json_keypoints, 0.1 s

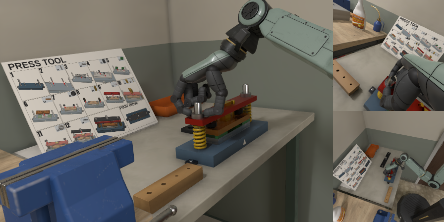R 354 310 105, -20 13 -97, 45 89 3, 15, tips 23 32 128, 23 80 131, 8 54 76, -14 52 67. Base. Camera -358 383 306, 97 0 -24, -2 -100 -8
{"arm": {"points": [378.4, 294.3, 221.8, 346.1, 294.3, 104.9, 361.9, 325.8, 105.8], "thumb": [22.6, 32.3, 128.5], "index": [23.3, 79.6, 130.5], "middle": [7.8, 53.6, 75.9], "ring": [-13.6, 52.2, 67.2]}, "base": [0.0, 0.0, 0.000]}

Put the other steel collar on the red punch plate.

{"arm": {"points": [378.4, 294.3, 221.9, 345.1, 292.2, 104.9, 363.0, 327.8, 106.0], "thumb": [22.6, 28.3, 128.6], "index": [23.3, 83.1, 130.6], "middle": [7.8, 53.6, 75.8], "ring": [-13.6, 52.3, 67.2]}}
